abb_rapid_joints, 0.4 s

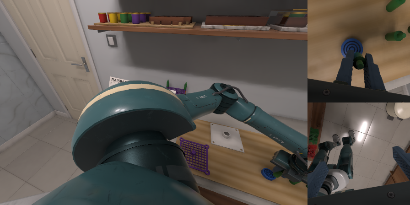R joints 10 131 22 115 -38 97 -147, 284 -305 478, 0 0 -100, 0 -100 0, 110. L joints 78 25 -98 75 -118 71 85, 590 164 77, 30 15 -94, 47 -89 1, 18. Torso joints 487. Base. Head 77 38. Camera 49 84 587, 18 77 -62, 97 -22 0
T_ROB_R: MoveAbsJ [10.3,131.3,22.3,115.1,-38.4,97.3,-146.5], vmax, fine, tool0;
T_ROB_R: g_MoveTo 110.0;
T_ROB_L: MoveAbsJ [77.6,25.4,-98.1,74.6,-117.9,70.9,85.0], vmax, fine, tool0;
T_ROB_L: g_MoveTo 17.9;
Set_torso [486.7];
Set_base [0.0,0.0,0.0];
Set_head [77.1,38.0];

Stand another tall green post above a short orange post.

T_ROB_L: MoveAbsJ [78.8,43.5,-98.0,90.5,-118.5,70.6,82.6], vmax, fine, tool0;
T_ROB_L: g_MoveTo 0.0;
Set_head [77.0,38.0];
